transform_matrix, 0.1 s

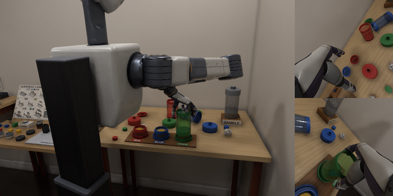R 446 -178 967, 0 0 -100, 50 -87 0, 91, tips 7 -5 123, 25 100 125, 7 101 125, -10 42 57, -22 41 52. L 507 222 1094, 3 -1 -100, -97 26 -3, 96, tips 15 10 124, 24 -103 125, 6 -104 125, -10 -40 66, -21 -39 59. Base. Camera -520 -517 1391, 83 47 -30, 48 -87 -5
right matrix: 0.866 0.501 0.001 0.446 0.501 -0.866 -0.003 -0.178 -0.001 0.003 -1.000 0.967; gripper: 0.091; thumb: 0.007 -0.005 0.123; index: 0.025 0.100 0.125; middle: 0.007 0.101 0.125; ring: -0.010 0.042 0.057; little: -0.022 0.041 0.052
left matrix: -0.261 -0.965 0.030 0.507 -0.965 0.260 -0.011 0.222 0.003 -0.031 -1.000 1.094; gripper: 0.096; thumb: 0.015 0.010 0.124; index: 0.024 -0.103 0.125; middle: 0.006 -0.104 0.125; ring: -0.010 -0.040 0.066; little: -0.021 -0.039 0.059
base: 0.000 0.000 0.000

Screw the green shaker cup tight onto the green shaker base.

right matrix: 0.866 0.500 0.000 0.446 0.500 -0.866 -0.002 -0.178 -0.001 0.002 -1.000 0.968; gripper: 0.096; thumb: 0.013 -0.012 0.122; index: 0.024 0.105 0.124; middle: 0.006 0.106 0.125; ring: -0.010 0.040 0.063; little: -0.022 0.040 0.056
left matrix: -0.261 -0.965 0.029 0.507 -0.965 0.260 -0.011 0.222 0.003 -0.031 -1.000 1.093; thumb: 0.015 0.010 0.123; index: 0.024 -0.104 0.125; middle: 0.006 -0.103 0.125; ring: -0.010 -0.040 0.065
